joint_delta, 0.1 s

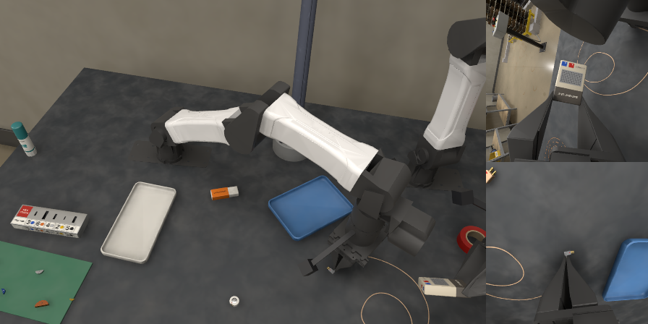R joints 60 60 38 84 85 -81, 327 101 13, -11 1 -99, -64 -77 6, 1. L joints -21 -7 128 26 49 64, 400 278 134, 62 -47 -63, -68 9 -73, 45. Camera 736 -37 757, -66 -8 -75, -12 99 0

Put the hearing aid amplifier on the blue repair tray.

R500504470509504510499 L500500500500500500490
